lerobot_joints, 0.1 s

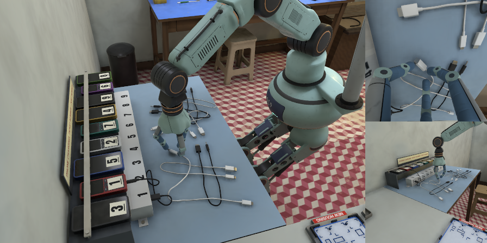R joints -23 42 69 -2 62 -134, 531 249 38, -6 2 -100, -92 37 7, 31, tips 0 -35 147, 9 5 146, -22 13 147. Torso joints 203. Base. Camera 659 833 672, -18 -73 -66, -97 24 0
{"j1.pos": -23.3, "j2.pos": 41.7, "j3.pos": 69.2, "j4.pos": -1.6, "j5.pos": 62.3, "j6.pos": -134.1, "grip.pos": 22, "thumb_x.pos": 0.0, "thumb_y.pos": -35.4, "thumb_z.pos": 146.5, "index_x.pos": 9.0, "index_y.pos": 5.1, "index_z.pos": 146.1, "middle_x.pos": -22.0, "middle_y.pos": 12.7, "middle_z.pos": 147.1, "t1.pos": 203.3, "forward.pos": 0.0, "left.pos": 0.0, "turn_left.pos": 0.0}

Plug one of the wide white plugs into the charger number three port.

{"j1.pos": -23.3, "j2.pos": 41.7, "j3.pos": 69.3, "j4.pos": -1.6, "j5.pos": 62.2, "j6.pos": -134.1, "grip.pos": 21, "thumb_x.pos": 0.0, "thumb_y.pos": -35.5, "thumb_z.pos": 146.5, "index_x.pos": 9.7, "index_y.pos": 5.8, "index_z.pos": 146.1, "middle_x.pos": -17.4, "middle_y.pos": 9.9, "middle_z.pos": 148.2, "t1.pos": 203.3, "forward.pos": 0.1, "left.pos": 0.1, "turn_left.pos": 0.0}
